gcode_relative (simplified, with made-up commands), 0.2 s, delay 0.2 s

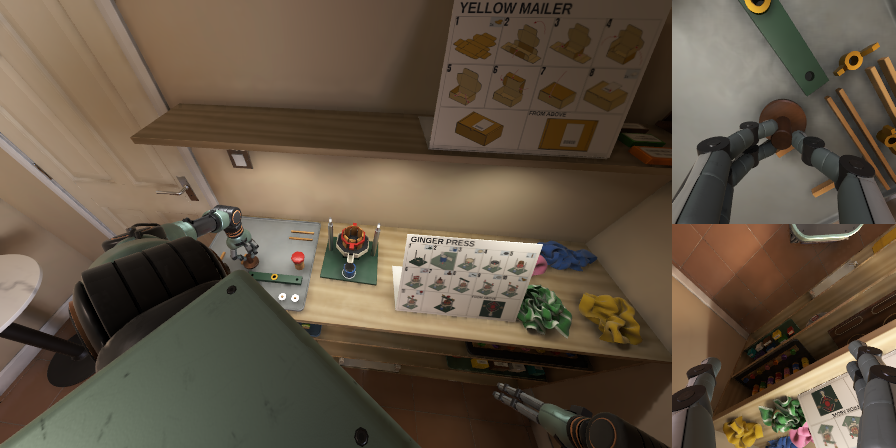R 421 -269 1036, 25 0 -97, 0 100 0, 126, tips 0 -75 146, 12 74 147, -12 74 147. L 268 675 925, 0 0 -100, -100 9 0, 12, tips 0 15 145, 12 -14 146, -12 -14 146. Base. Head 41 48. Camera 111 54 1705, 50 44 -74, 66 -75 0

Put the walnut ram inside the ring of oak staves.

T2 G91 G1 X19.3 Y-18.9 Z17.1 A0.1 B0.0 C0.7 S0.6
